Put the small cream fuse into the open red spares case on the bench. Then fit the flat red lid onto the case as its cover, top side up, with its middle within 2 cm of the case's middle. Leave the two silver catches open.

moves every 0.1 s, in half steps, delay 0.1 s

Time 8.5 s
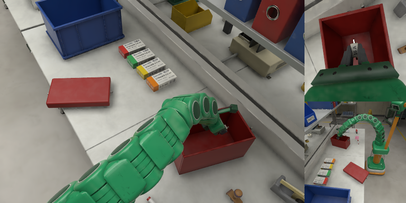C551 R579717387555582516528500404019e509633327

R522584505
R519570505
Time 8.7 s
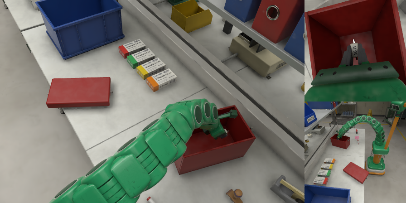C551 R581725388555582516528500404019e511636328

R516556502
R510538503
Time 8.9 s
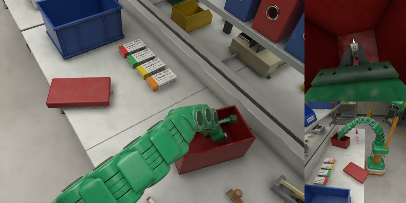C551 R584734388555582516528500404019e514643332

R505522504500498500517
R502508501
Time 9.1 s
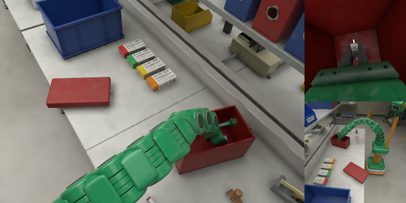C551 R584738389555582516528500404019e515645333

hold
hold
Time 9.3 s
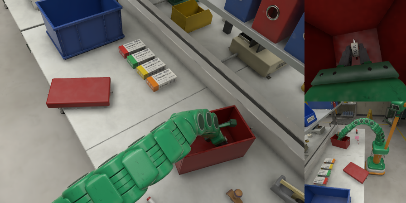C551 R585739389554582516529500404036e515645333

hold
hold
